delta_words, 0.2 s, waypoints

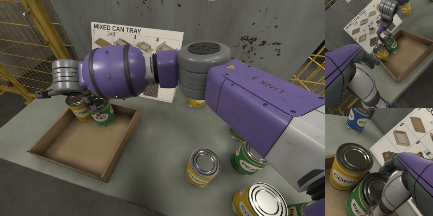R -246 398 357, 0 100 0, -22 0 97, 75, tips 14 0 125, 24 90 126, 7 91 125, -10 43 56. L -491 194 73, 0 100 0, -51 0 -86, 96, tips 15 10 124, 24 -104 125, 6 -105 126, -10 -40 66. Base. Head -14 50. Camera 1352, 0 77 64, 100 0 0

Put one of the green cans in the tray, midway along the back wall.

R right 1 tipaway 0 close 14t501509501i499495500m500495500r500500500 L right 0 tipaway 0t500500500i499500500r500500499 B500500500 E500500
